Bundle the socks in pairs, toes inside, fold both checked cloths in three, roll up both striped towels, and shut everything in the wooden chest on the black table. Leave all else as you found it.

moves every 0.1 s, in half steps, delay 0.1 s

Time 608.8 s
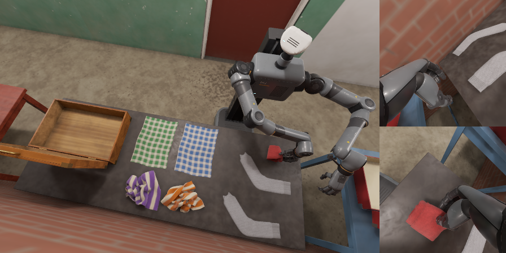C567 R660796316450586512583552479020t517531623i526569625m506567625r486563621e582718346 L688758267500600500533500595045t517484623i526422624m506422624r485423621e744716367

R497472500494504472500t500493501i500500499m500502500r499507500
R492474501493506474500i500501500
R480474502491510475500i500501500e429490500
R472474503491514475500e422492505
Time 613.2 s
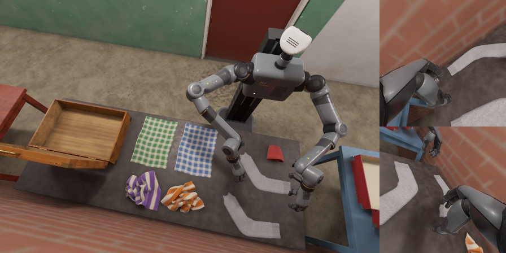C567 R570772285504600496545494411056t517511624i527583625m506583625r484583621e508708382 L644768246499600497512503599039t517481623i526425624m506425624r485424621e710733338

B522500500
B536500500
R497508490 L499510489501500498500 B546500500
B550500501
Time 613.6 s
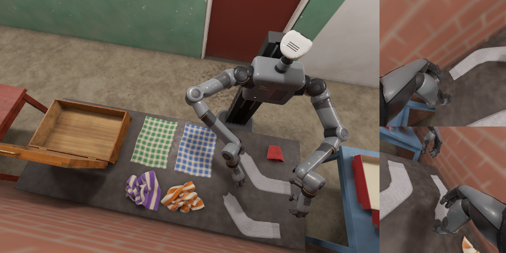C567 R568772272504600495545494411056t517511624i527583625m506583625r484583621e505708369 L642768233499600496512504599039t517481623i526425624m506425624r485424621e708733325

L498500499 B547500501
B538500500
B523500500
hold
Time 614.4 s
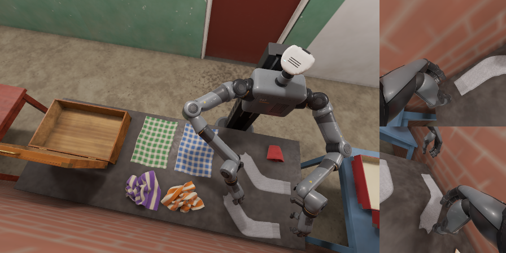C567 R565772256504600495545494411056t517511624i527583625m506583625r484583621e503708353 L639768217500600496512504599039t517481623i526425624m506425624r485424621e705733309

hold
hold
hold
R502518494 L497520495
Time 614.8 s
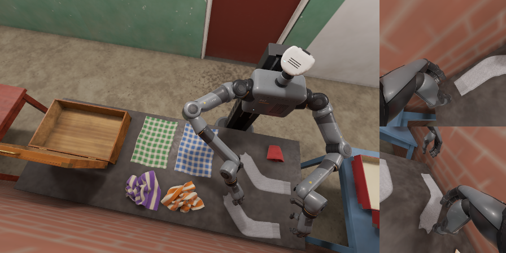C567 R565772256504600495545494411056t517511624i527583625m506583625r484583621e503708353 L639768217500600496512504599039t517481623i526425624m506425624r485424621e705733309

R502540484 L491542485
R502552481502500501500 L491554480
R502548481 L492552481
R504548485 L491550485
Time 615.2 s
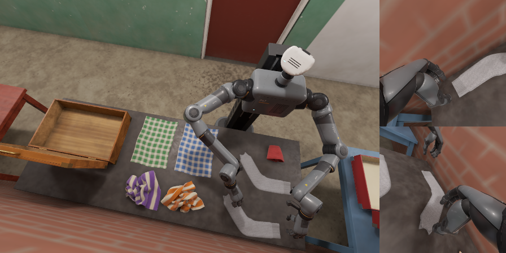C567 R565781252504600496545495411056t517511624i527583625m506583625r484583621e505713349 L638778213500600497512503599039t517481623i526425624m506425624r485424621e700736308

R504546485 L491548485
R502546484499500502500 L492548484
R502548481 L491550483
R504548482 L491550483
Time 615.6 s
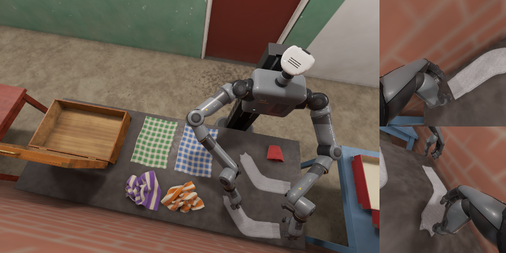C567 R566792249503600496545495411056t517511624i527583625m506583625r484583621e508720345 L636789209500600497512503599039t517481623i526425624m506425624r485424621e694740308

R502546484 L492548484
R502546484 L491548485
R502544484500500503500 L491544485
R502528491 L495528491
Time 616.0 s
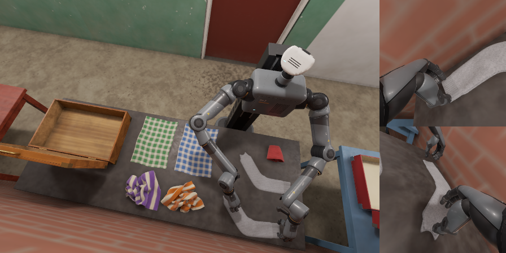C567 R566802245502600496545496411056t517511624i527583625m506583625r484583621e513725342 L634799206500600497512503599039t517481623i526425624m506425624r485424621e687742307

hold
hold
hold
hold
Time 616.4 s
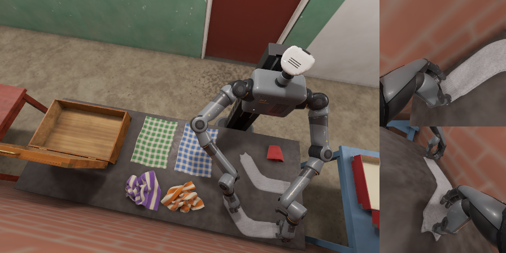C567 R567803245502600496545496411056t517511624i527583625m506583625r484583621e513726342 L634800205500600496512504599039t517481623i526425624m506425624r485424621e686743307

hold
R500506500e501498498 L500506500
R500510500e502500497 L500512500
R500514500e503506500 L500514500
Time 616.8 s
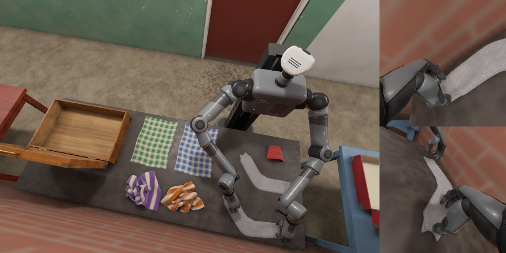C567 R567804245502600496545496411056t517511624i527583625m506583625r484583621e513726341 L634802205500600496512504599039t517481623i526425624m506425624r485424621e686743307

R500514500e504508498 L500514500
R500514500e504506498 L500514500
R500514500 L500514500
R500514500 L500514500
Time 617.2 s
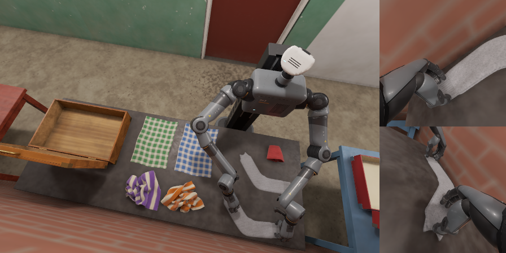C567 R567807245502600496545496411056t517511624i527583625m506583625r484583621e514728341 L634805205500600497512503599039t517481623i526425624m506425624r485424621e684744307

R500512500 L500512500
R500510500 L500508500
hold
Rt500500499 L500504500t500501500
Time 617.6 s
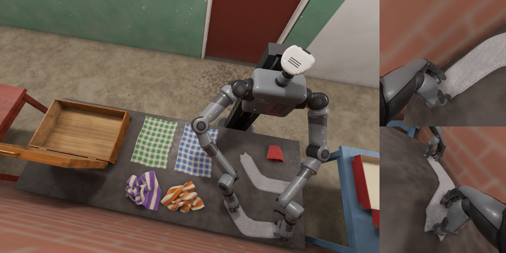C567 R567808245501600496545496411056t517510624i527583625m506583625r484583621e515728341 L634806205500600496512504599039t517481623i526425624m506425624r485424621e684744308

hold
Rt500504500i500497500m500497500r500497500 Lt500497500i500502500m500502500r500503500
R498508499t500506500i500495500m500495500r500495500 Lt500496500i500504500m500504500r500505500
R500508497m500495500
R501508496i500495500m500495500r500495500 Lt500496500i500504500m500504500r500505500
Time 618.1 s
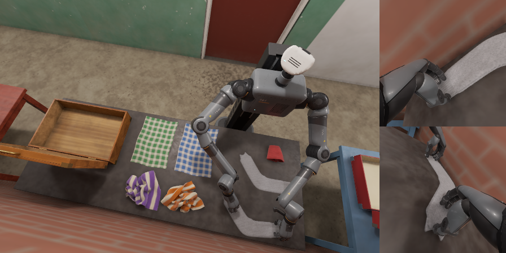C567 R567808245501600496545496411051t517512623i526579625m506579625r485579621e515728340 L634806205500600496512504599033t517478623i526428624m506428624r485429621e684745308

R502508494t500505500i500495500m500495500r500495500 Lt500496500i500504500m500504500r500505500
Ri500495500m500495500r500495500 Li500504500m500504500r500505500
R502508497t500505500i500495500m500495500r500495500 Lt500496500i500504500m500504500r500505500
R501508496t500505500i500495500m500495500r500494500 Lt500496500i500504500m500504500r500505500
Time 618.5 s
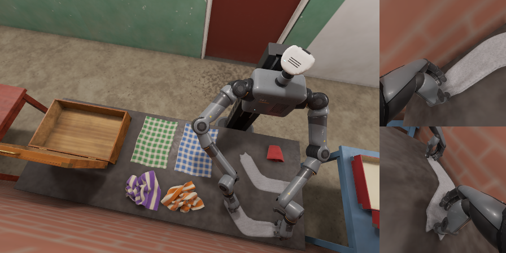C567 R567808244501600496546496411043t516514623i526573625m506573625r485573621e516728340 L634806205500600496512504599026t516475623i525432624m506433624r486434621e684745308

R502508494t501505500i500495500m500495500r501494500 Lt500496500i500504500m500504500r500505500
R502508494t501505500i500495500m500495500r501494500 Lt500496500i500504500m500504500r500505500
R501508496t501505500i500495500m500495500r501494500 Lt500496500i500504500m500504500r500505500
R501508496t500505500i500495500m500495500r501494500 Lt500495500i500504500m500504500r500505500
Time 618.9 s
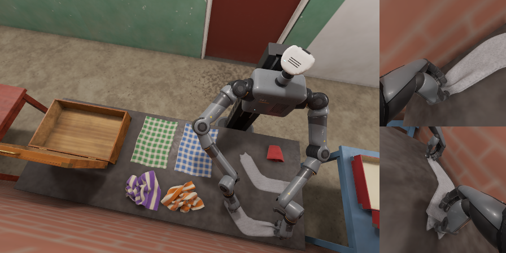C567 R568808243501600496545496411034t516517623i525567625m506567625r486566621e516728339 L634806205500600496512504599017t516471624i525437625m506437624r486440621e684745308

R504508495t500505500i500495500m500495500r501494500 Lt500495500i500504500m500504500r500505500
R504508495t500505500i500495500m500495500r501494500 Lt500495500i500505500m500504500r500505500
R501508496t501506500i500495500m500495500r501494500 Lt501495500i500505500m500504500r500505500
R501508496t501506500i500495500m500495500r501494500 Lt500495500i500505500m500504500r500505500
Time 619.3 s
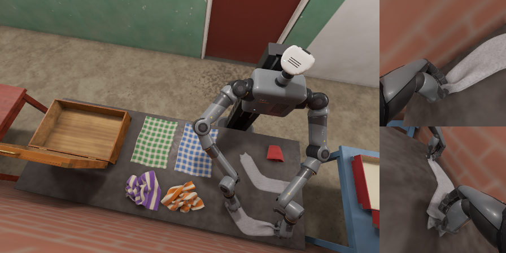C567 R568808242501600496546496411024t516521623i525561625m506561625r486559621e517729338 L634806205499600496512504599007t516466624i525442625m506442624r487446621e684745308

R501508496t501506500i500495500m500494500r501494499 Lt500495500i500505500m500504500r500505500
R501508496t500506500i499495500m500494500r501494499 Lt500495500i499505500m500504500r500505500
R501508496t500506500i499494500m500494500r501494500 Lt500495500i499506500m500504500
R501508496t500506500i499494500m500494500 Lt500493499i499507499m500505500
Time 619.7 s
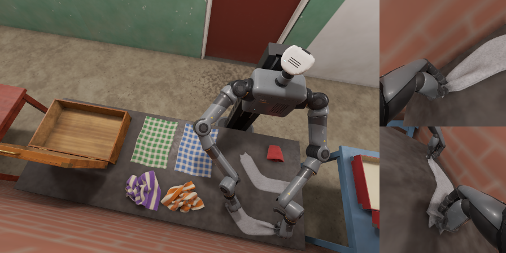C567 R569808241501600496546496411013t516527623i524556625m506555625r487552621e518729338 L634806205499600496512504599000t516462624i524446626m506446625r487452621e684745308

R502508497t500506500i499494499m500494499r500496500 Lt500492499m500505500
Rt500506500i499494499m500494499 Lt501496499i500504499m500506500
Rt500506500 Lt502487496i499508497m500503498
Rt501507500 Lt504470488i499518493m500508495
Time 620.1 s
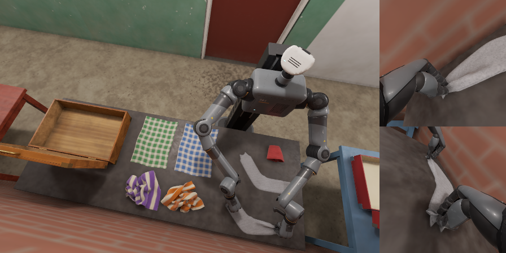C567 R569808240501600496546496411002t516531624i524550625m506549625r487548621e518729337 L634806205499600496512504599000t516463625i524448625m506449626r487453621e684744308

Rt501506500 Lt507457477i498525487m500512492
Rt502518494i499491496m500494497 Lt508454474i498528485m500514492
R498510499t504533485i499482491m500489494
Rt507543476i498475486m500486492
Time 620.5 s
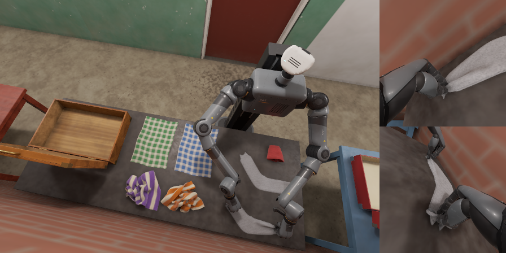C567 R569808240501600496546496411000t516534624i524548624m506549625r487548621e518729337 L634806205499600496512504599000t515460624i524448625m506448625r487453621e684745308

Rt507542477
Ri498476487
Rt507540478
hold
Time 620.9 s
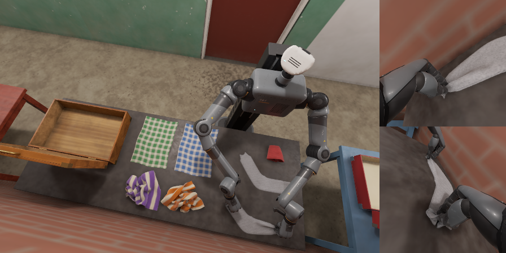C567 R569808240501600495546495411000t515537623i523545623m506549625r487548621e518729337 L634806205499600496512504599000t515460624i524448625m506448625r487453621e684745308

hold
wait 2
R500498503 L500494500
R500486503 L502484501
R502476501 L502474501e518488497
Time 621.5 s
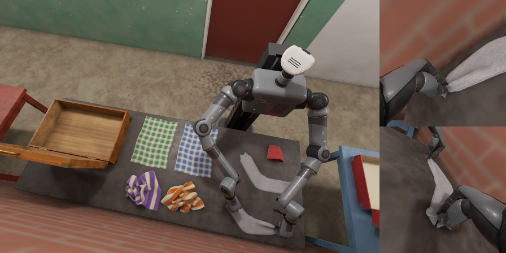C567 R569807240501600496546496411000t515537623i523545623m506550625r487548621e518728338 L634805205500600497512503599000t515460624i524448625m506448625r487453621e685744308

R503470502 L502470504
R502470504 L501470506
R502472504 L499472504
R502472501 L500474503
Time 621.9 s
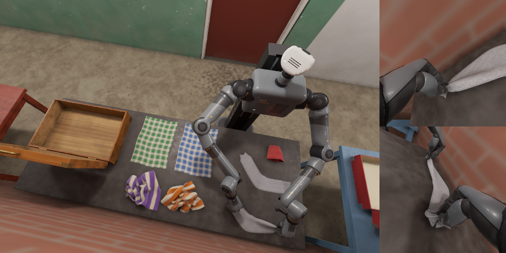C567 R570801241502600496546496411000t515537623i523545623m506550625r487548621e516725338 L634798206500600496512504599000t515460624i524448625m506448625r487453621e688742307

R502474501 L500474503
R502484501 L502484501
L500494500
hold
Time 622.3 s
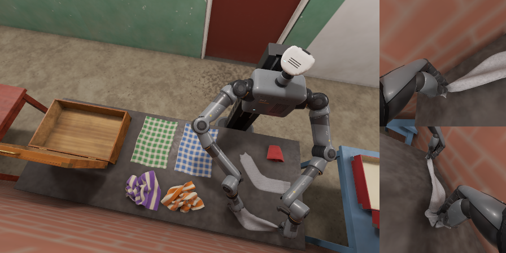C567 R570797241502600496545496411000t515537623i523545623m506550625r487548621e515724339 L634795207500600496512504599000t515460624i524448625m506448625r487453621e690741307

hold
hold
hold
R504486508500502500500 L504486508500502500500
R506472515500504500500 L507474513500506500500
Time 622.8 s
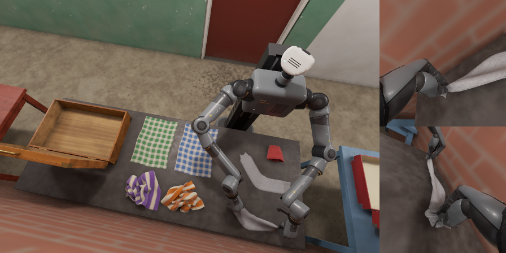C567 R570797241502600496545496411000t515537623i523545623m506550625r487548621e515723339 L634795207500600497512503599000t515460624i524448625m506448625r487453621e691741307

R508466519500506500500e486482512 L510468516500506500500
R511468519500506500500 L509468517500504500500
R509468517500506500500 L509468515500504500500
R508470516500506500500 L509470515500506500500
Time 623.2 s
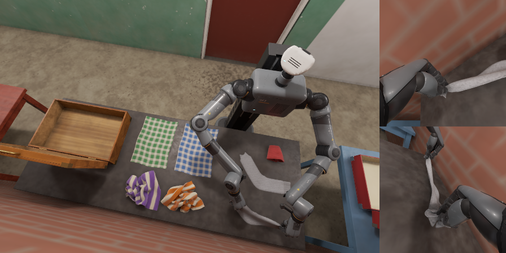C567 R572790245501600496542496409000t515537623i523545623m506550625r487548621e512720341 L636788210500600496516504599000t515460624i524448625m506448625r487453621e697739308

R508470516500506500500 L509468515500506500500
R511468519 L509468517500506500500
R513472526500502500500 L510474523
R514480534 L512480527e531490509
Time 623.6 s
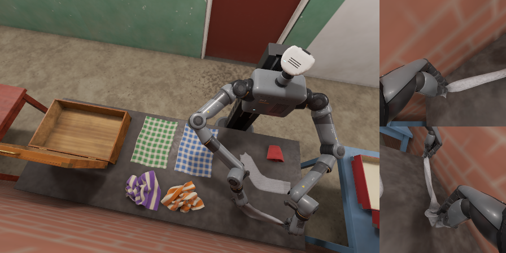C567 R574783249502600495539495408000t515537623i523545623m506550625r487548621e509718344 L638781214499600495520505598000t515460624i524448625m506448625r487453621e703738310

R514484537 L512482530
R514484537 L511482532
R514482537 L511482532
R516482538 L512482530
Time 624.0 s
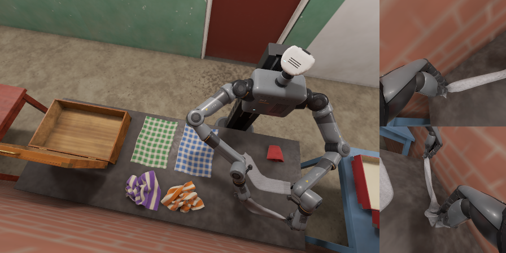C567 R577780257502600496538495408000t515537623i523545623m506550625r487548621e506717348 L640777220499600495520505598000t515460624i524448625m506448625r487453621e709736313

R514482537e490484513 L512482530
R514486537 L511486532
R517496536 L511496532
R519508538 L514508531
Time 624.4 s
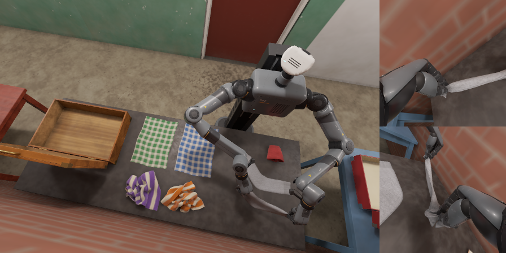C567 R580776265502600495538495408000t515537623i523545623m506550625r487548621e504715351 L642774227499600495520505598000t515460624i524448625m506448625r487453621e715736316

R517514536 L515514532
R517514536 L515514532
R519514538 L514514534
R516514538 L514514534
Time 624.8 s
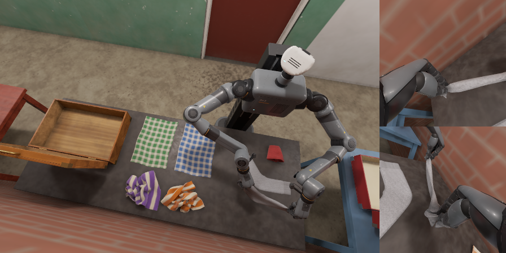C567 R584779273502600496538495408000t515537623i523545623m506550625r487548621e503718353 L645777234499600496520504598000t515460624i524448625m506448625r487453621e720737321

R516514538 L514514534
R519514538 L514514534e522494520
R519510533 L515510532
R519508531 L518506529
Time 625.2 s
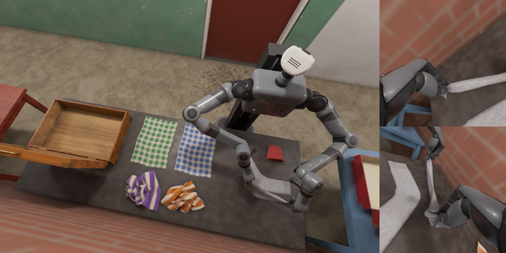C567 R588782281502600496538495408000t515537623i523545623m506550625r487548621e503720355 L648780241499600496520504598000t515460624i524448625m506448625r487453621e725736326

R519504531 L519504528
R518504529 L519504528
R518508529 L519506528
R519510528 L519510528
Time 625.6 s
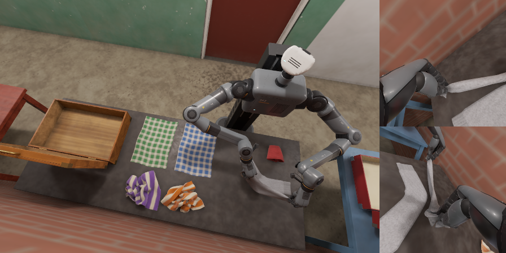C567 R592783287502600496538495408000t515537623i523545623m506550625r487548621e503723355 L652781248499600496520505598000t515460624i524448625m506448625r487453621e730735331

R519510528e502508497 L519512528
R517512526 L517512526
R516514525 L516514525
R517516524 L516516525
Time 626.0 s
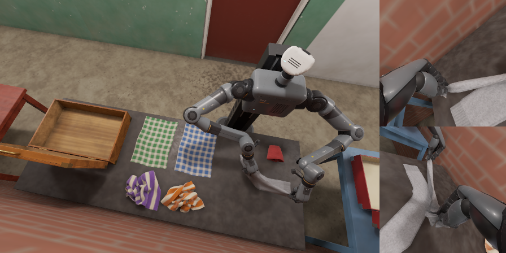C567 R596786293502600496539496408000t515537623i523545623m506550625r487548621e503726355 L656784253499600496520504598000t515460624i524448625m506448625r487453621e734734336

R515518522 L516518525
R515520522 L515520522
R514522521 L514522521
R513522518 L513522518
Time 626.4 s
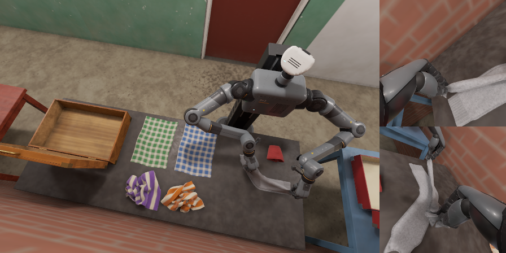C567 R599790298502600496539496408000t515538623i523545623m506550625r487548621e505730355 L659788258499600496520504598000t515460624i524448625m506448625r487453621e737733341

R511524519500502500500 L513524518
R512524517 L512524517
R510526516 L509526517e506498512
R508526512 L507528513
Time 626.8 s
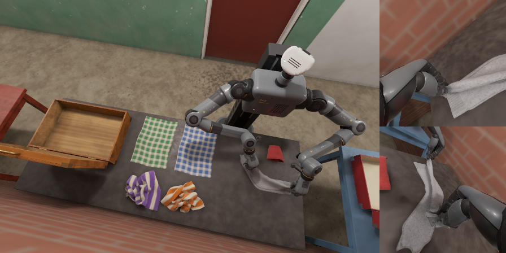C567 R602795302502600496538496408000t515538623i523545623m506550625r487548621e506735356 L662793262499600496520504598000t515460624i524448625m506448625r487453621e739733345

R507528511 L507528511
R507528511 L507528511
R505532509 L507532511
R505536507 L505536509
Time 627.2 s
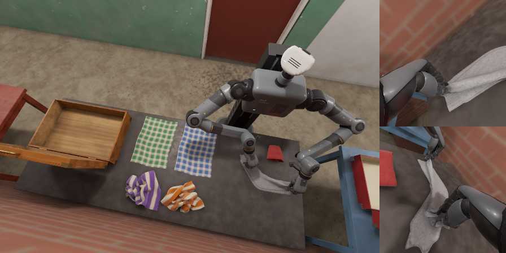C567 R603801304501600496538496408000t515538623i523545623m506550625r487548621e508740357 L663799265499600496520504598000t515460624i524448625m506448625r487453621e739735347

R502532504 L503532505
R500524503 L502522501
L500512500
hold
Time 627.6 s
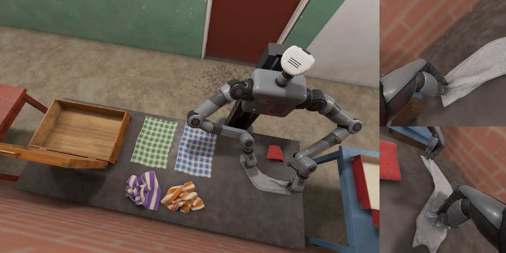C567 R604807305501600496538496408000t515538623i523545623m506550625r487548621e509743358 L664805266499600496520504598000t515460624i524449625m506448625r487453621e738738348

R500500500
hold
hold
R504498501e501496493 L500502500
R506496502
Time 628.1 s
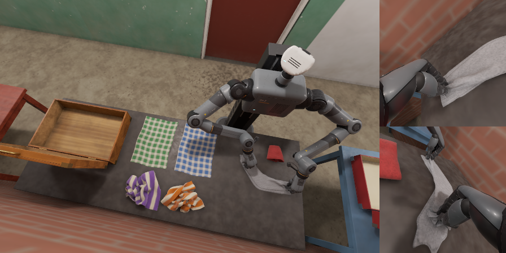C567 R604807305501600496538496408000t515538623i523546623m506550625r487548621e509743357 L664805266499600496520504598000t515460624i524449625m506448625r487453621e738738348

R508494503
R508494503 L500502500
R509498502
R509502502
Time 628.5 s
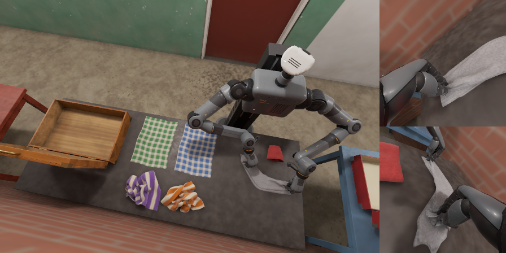C567 R605806306501600496538496408000t515538623i523546623m506550625r487548621e510743356 L664805266499600496520504598000t515460624i524449625m506448625r487453621e738738348

hold
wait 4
R500500503t507536481i498481490m500488493r500502500 Lt508459477i498525487m500512493r500499500
R499500504t504519492i500498498m500502498r499513502 Lt505477489i499510495m500501497r499491501
R498500506t502490500i502523502m500523501r498524502 Lt502505498i501490499m500487499r499483501
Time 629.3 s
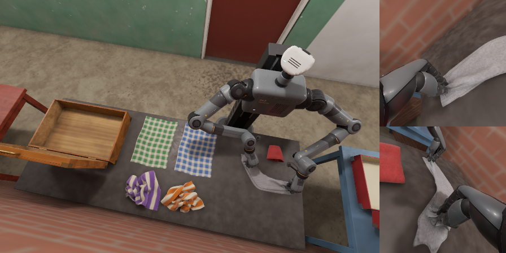C567 R606806307501600496538496408000t515537623i523545623m506550626r487549621e510744356 L664805266499600496520504598000t515460624i524448625m506448625r487452621e738738348

R496500505t502474501i503536502m500530500r497533501 Lt502520500i502480500m500479501r498474502
R496500505498500499500t503468501i503535499m500527499r498523499 Lt502523500i502479499m500480500r498482500
R498498506t501478500i502521498r499512498 Li502484499m500489500r499490499
R498498506t500493500i501506499r500503498 Lt500507500i501494500
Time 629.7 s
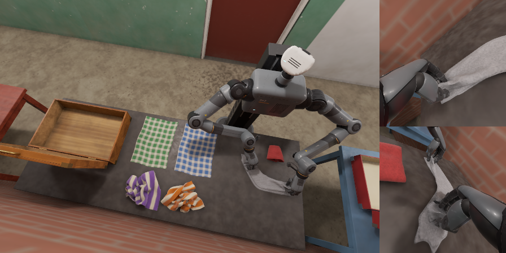C567 R605806308502600495538495408049t517514624i527580625m506579625r484580622e509744358 L664805266499600496520504598032t517477624i526429625m506427625r485428622e738738348

R498500506m500501500 Lt499500500i500499500r500499499
R498500506r500501500 Lt500498500i500501501m500501500
R498500506
R498498506
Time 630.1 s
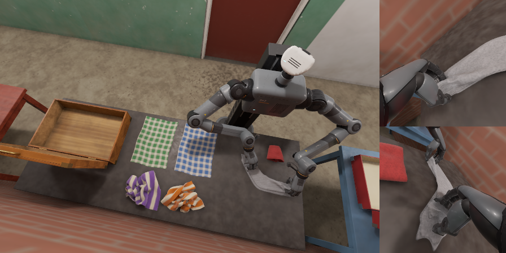C567 R605806309502600495538495408055t517511624i527582624m506582625r484582621e509743358 L664805266499600496520504598037t517480624i526426625m506427624r485427621e738738348

R498498506
R499500504
R499500504
R498498506498500499500
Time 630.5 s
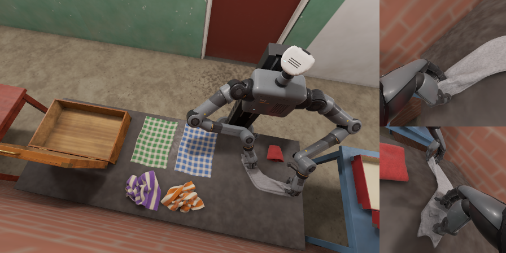C567 R605806310502600495538495408054t517511624i527582624m506582625r484582621e508743359 L664805266499600496520504598036t517479624i526427625m506427624r485427621e738738348

R496498505
R498500506
R498500506
hold
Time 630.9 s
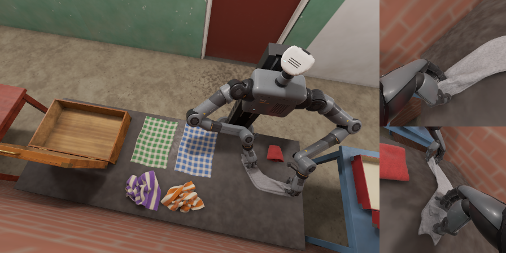C567 R604806311503600494538494408054t517511624i527582624m506582625r484582621e508743361 L664805266499600496520504598036t517479624i526427625m506427624r485427621e738738348

hold
hold
R499500502 L500486500
R499498504 L500474500
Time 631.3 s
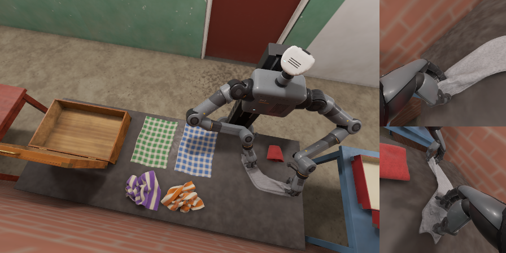C567 R604806311503600494538494408054t517511624i527582624m506582625r484582621e507743361 L664804266499600496520504598036t517479624i526427625m506427624r485427621e739738348

R498498506 L500466500
R498498506 L500468500
R498498506 L500468500
L504466501501502498500
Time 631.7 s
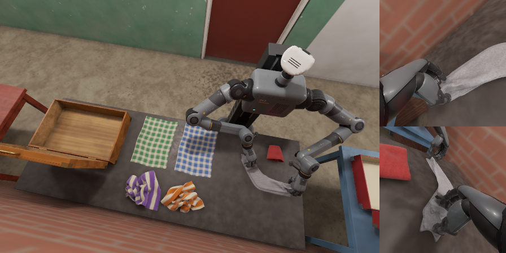C567 R604805313503600494538494408054t517511624i527582624m506582625r484582621e507743362 L664798266499600496520504598036t517479624i526427625m506427624r485427621e740734347

R499500502 L524458501503512500500
R499500502 L547450505503524500500
L560446504503530500500
L559444506503530500500
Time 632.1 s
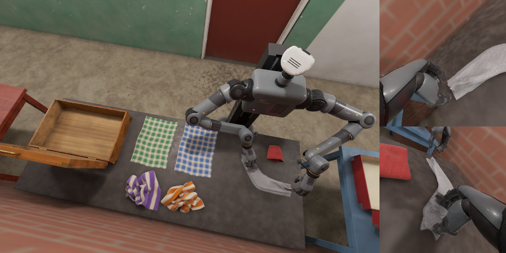C567 R603805313503600495538494408054t517511624i527582624m506582625r484582621e507743362 L673788267500600498534502594036t517479624i526427625m506427624r485427621e745715351

L557444505504530498500
L557446505504528498500
L552454508503522500500
L547462515502518501500
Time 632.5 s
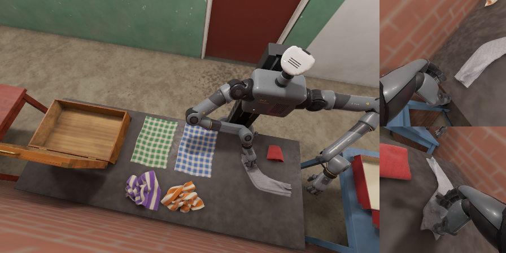C567 R603805313503600495538494408054t517511624i527582624m506582625r484582621e507743362 L685777268500600500553500585036t517479624i526427625m506427624r485427621e743690356

L542468518500516500500
L543468516500514500500
L543470516501514498500
L537472514501514498500
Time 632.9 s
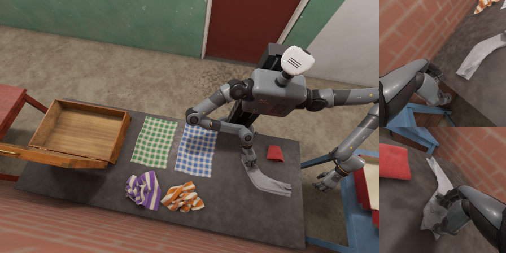C567 R603805313503600495538494408054t517511624i527582624m506582625r484582621e507743362 L694770272500600499562501579036t517479624i526427625m506427624r485427621e738677362

L521482512502510501500
hold
hold
L500502500
